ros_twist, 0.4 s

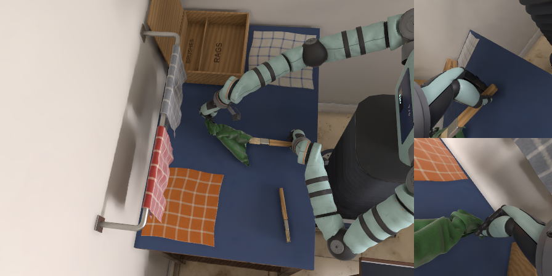R 699 -38 70, 0 0 -100, 98 17 0, 0, tips 9 41 104, 17 33 101, 1 48 108. L 392 23 29, 27 1 -96, -4 100 0, 10, tips 13 -28 105, 16 -50 105, 3 -50 106. Base. Camera 519 560 1364, 13 -37 -92, -99 -12 -9

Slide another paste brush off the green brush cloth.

right_twist: {linear: {x: 0.000, y: 0.000, z: 0.000}, angular: {x: 0.00, y: 0.00, z: 0.00}}
right_gripper: {position: 0.000}
right_thumb: {thumb_x: 0.000, thumb_y: 0.000, thumb_z: 0.000}
right_index: {index_x: 0.000, index_y: 0.000, index_z: 0.000}
right_middle: {middle_x: 0.000, middle_y: 0.000, middle_z: 0.000}
left_twist: {linear: {x: -0.026, y: 0.029, z: 0.009}, angular: {x: 0.02, y: -0.02, z: 0.20}}
left_gripper: {position: 0.000}
left_thumb: {thumb_x: 0.000, thumb_y: 0.000, thumb_z: 0.000}
left_index: {index_x: 0.000, index_y: 0.000, index_z: 0.000}
left_middle: {middle_x: 0.000, middle_y: 0.000, middle_z: 0.000}
cmd_vel: {linear: {x: 0.000, y: 0.000}, angular: {z: 0.000}}
